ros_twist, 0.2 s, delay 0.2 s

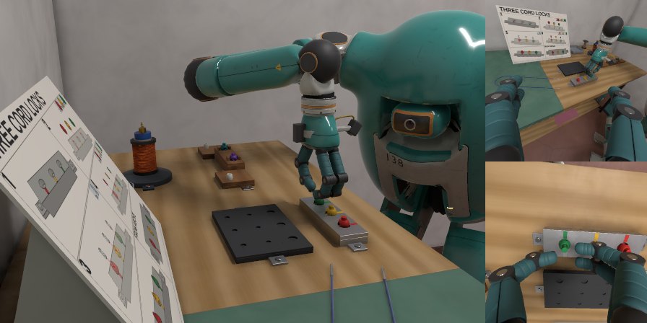R 423 -78 37, 1 2 -100, 49 87 3, 23, tips 0 -21 129, 12 20 131, -12 20 131. L 452 270 216, 36 -87 -33, -91 -41 8, 126, tips 0 75 145, 12 -74 147, -12 -74 147. Base. Camera 1120 312 338, -75 -60 -29, -62 78 -2

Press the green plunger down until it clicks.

right_twist: {linear: {x: 0.027, y: 0.071, z: 0.015}, angular: {x: 0.36, y: -0.22, z: 0.00}}
right_gripper: {position: 0.037}
right_thumb: {thumb_x: 0.000, thumb_y: 0.000, thumb_z: 0.000}
right_index: {index_x: 0.000, index_y: 0.000, index_z: 0.000}
right_middle: {middle_x: 0.000, middle_y: 0.000, middle_z: 0.000}
left_twist: {linear: {x: 0.000, y: 0.000, z: 0.000}, angular: {x: 0.00, y: 0.00, z: 0.00}}
left_gripper: {position: 0.126}
left_thumb: {thumb_x: 0.000, thumb_y: 0.000, thumb_z: 0.000}
left_index: {index_x: 0.000, index_y: 0.000, index_z: 0.000}
left_middle: {middle_x: 0.000, middle_y: 0.000, middle_z: 0.000}
cmd_vel: {linear: {x: 0.000, y: 0.000}, angular: {z: 0.00}}
